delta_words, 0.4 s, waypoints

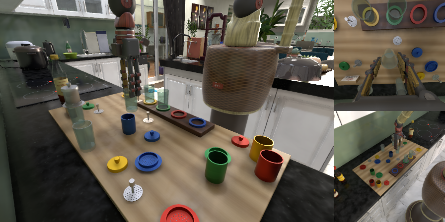R -139 192 590, 0 100 0, 70 0 -72, 50. Camera 341, 0 43 90, 100 -1 0

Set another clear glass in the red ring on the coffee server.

R right 139 up 8 away 11 tipaway 0 close 9
